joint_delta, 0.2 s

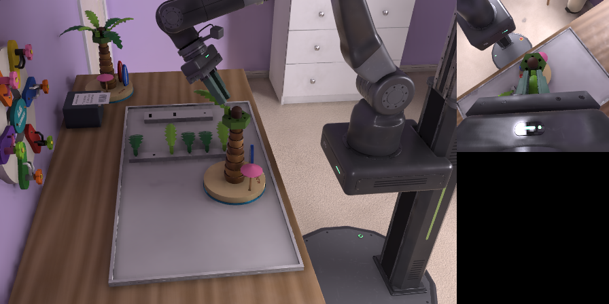R joints -4 38 70 19 103 33, 498 44 270, -50 28 -82, 49 87 0, 16. Torso joints 436. Base. Camera 625 1091 838, -11 -81 -57, -99 12 2

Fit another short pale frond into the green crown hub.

R530492477510531515506 B500500500
